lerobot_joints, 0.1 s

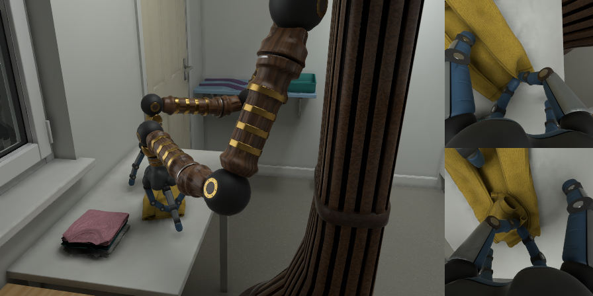R joints 50 27 -83 97 28 -101 83, 581 -139 842, -3 0 -100, 70 -71 -2, 0, tips 0 -12 177, 117 0 176, 0 7 174, -117 0 176. L joints 62 29 -104 106 39 -100 78, 462 87 830, -16 -9 -98, -87 -46 18, 0, tips 0 11 175, 117 0 176, 3 -8 173, -117 0 176. Torso joints 510. Base. Camera 85 1178 1521, 17 -91 -38, -98 -18 -1
{"right_j1.pos": 49.7, "right_j2.pos": 27.3, "right_j3.pos": -83.0, "right_j4.pos": 97.5, "right_j5.pos": 28.4, "right_j6.pos": -101.3, "right_j7.pos": 83.1, "right_grip.pos": 0, "right_thumb_x.pos": 0.0, "right_thumb_y.pos": -12.1, "right_thumb_z.pos": 176.7, "right_index_x.pos": 117.3, "right_index_y.pos": 0.1, "right_index_z.pos": 176.4, "right_middle_x.pos": -0.1, "right_middle_y.pos": 7.0, "right_middle_z.pos": 174.3, "right_ring_x.pos": -117.5, "right_ring_y.pos": 0.1, "right_ring_z.pos": 176.3, "left_j1.pos": 62.1, "left_j2.pos": 29.2, "left_j3.pos": -104.4, "left_j4.pos": 106.5, "left_j5.pos": 38.7, "left_j6.pos": -99.7, "left_j7.pos": 77.9, "left_grip.pos": 0, "left_thumb_x.pos": 0.0, "left_thumb_y.pos": 11.0, "left_thumb_z.pos": 175.0, "left_index_x.pos": 117.1, "left_index_y.pos": 0.1, "left_index_z.pos": 176.2, "left_middle_x.pos": 2.9, "left_middle_y.pos": -7.6, "left_middle_z.pos": 172.6, "left_ring_x.pos": -117.4, "left_ring_y.pos": 0.0, "left_ring_z.pos": 176.2, "t1.pos": 509.6, "forward.pos": 0.0, "left.pos": 0.0, "turn_left.pos": 0.0}

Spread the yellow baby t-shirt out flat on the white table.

{"right_j1.pos": 49.7, "right_j2.pos": 27.3, "right_j3.pos": -83.0, "right_j4.pos": 97.5, "right_j5.pos": 28.4, "right_j6.pos": -101.3, "right_j7.pos": 83.0, "right_grip.pos": 9, "right_thumb_x.pos": 0.0, "right_thumb_y.pos": -21.1, "right_thumb_z.pos": 178.7, "right_index_x.pos": 139.2, "right_index_y.pos": 0.0, "right_index_z.pos": 162.4, "right_middle_x.pos": -0.1, "right_middle_y.pos": 21.0, "right_middle_z.pos": 178.3, "right_ring_x.pos": -136.5, "right_ring_y.pos": 0.1, "right_ring_z.pos": 165.3, "left_j1.pos": 62.1, "left_j2.pos": 29.2, "left_j3.pos": -104.4, "left_j4.pos": 106.5, "left_j5.pos": 38.7, "left_j6.pos": -99.7, "left_j7.pos": 77.9, "left_grip.pos": 8, "left_thumb_x.pos": 0.0, "left_thumb_y.pos": 21.0, "left_thumb_z.pos": 179.0, "left_index_x.pos": 139.1, "left_index_y.pos": 0.1, "left_index_z.pos": 163.2, "left_middle_x.pos": -0.1, "left_middle_y.pos": -20.6, "left_middle_z.pos": 178.6, "left_ring_x.pos": -139.4, "left_ring_y.pos": 0.0, "left_ring_z.pos": 163.2, "t1.pos": 509.6, "forward.pos": 0.1, "left.pos": 0.0, "turn_left.pos": 0.0}
